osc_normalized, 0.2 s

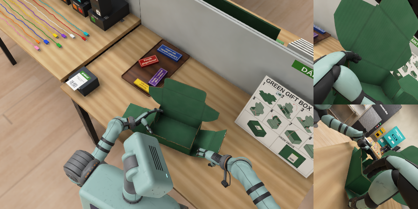R 395 -149 112, 9 33 -94, 16 93 34, 57, tips 13 5 104, 18 73 105, 3 74 106. L 472 126 86, 8 -99 -12, -100 -7 -7, 81, tips 20 23 96, 18 -103 95, 6 -105 95. Base. Camera -116 -202 1356, 45 26 -85, 48 -88 -1

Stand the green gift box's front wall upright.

[0.035, -0.272, -0.005, 0.056, -0.001, -0.044, -0.41, 0.000, 0.000, 0.000, 0.000, 0.000, 0.000, 0.000, 0.000, 0.000, 0.000, 0.000, 0.000, 0.000, 0.000, 0.000, -1.00, 0.001, 0.008, -0.003, 0.000, 0.000, 0.000, 0.000, 0.000, 0.000, 0.000, 0.000, 0.000]
